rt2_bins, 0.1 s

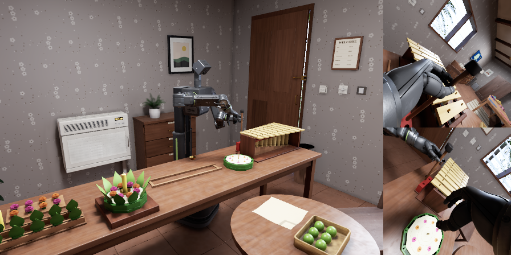R 471 -301 1073, 1 2 -100, 47 88 2, 42, tips 13 12 105, 20 67 105, 6 67 105, -8 34 55, -18 33 50. L 468 -48 1053, 76 -65 -5, -65 -76 -1, 8, tips 13 -28 104, 20 -48 106, 5 -49 106, -8 -35 48, -18 -35 44. Base. Camera 1011 -1931 1488, -45 85 -25, 88 47 -1

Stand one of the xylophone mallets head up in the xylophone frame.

0 128 128 128 128 128 128 124 128 128 128 128 128 128 128 128 128 128 128 128 128 128 128 128 127 124 127 128 129 255 128 128 128 128 128 128 128 128 128 128 128 128 128 128 128 128 128 128
